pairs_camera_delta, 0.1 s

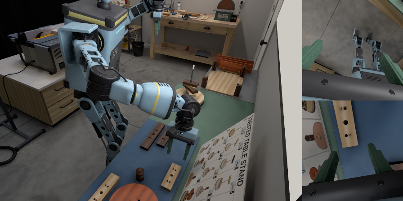R 104 212 758, -14 92 35, -90 -27 34, 57. L 40 -465 1260, -2 82 57, -13 56 -82, 110. Base. Camera 687, 3 -82 -57

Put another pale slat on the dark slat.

R: position x=+0 y=+10 z=-10 rotation rx=+0.0 ry=+1.7 rz=+1.0 | L: position x=+0 y=+0 z=+0 | base forward=+0 left=+0 turn_left=+0.0
